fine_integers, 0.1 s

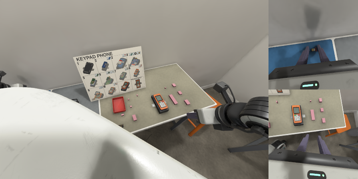R 422 -140 141, 37 11 -92, 49 -87 9, 40. L 110 858 19, 29 30 -91, 72 -69 0, 38. Base. Head 28 52. Camera 136 36 557, 54 29 -79, 48 -88 0
42233,-13978,14147,-29627,-8117,-6121,4021,10984,85768,1866,-26805,-11394,-5955,3824,0,0,0,4972,9075

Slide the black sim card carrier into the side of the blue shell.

42231,-13968,14168,-29630,-8115,-6120,4021,10986,85767,1467,-26800,-11395,-5940,3824,-1,-1,-3,4968,9075
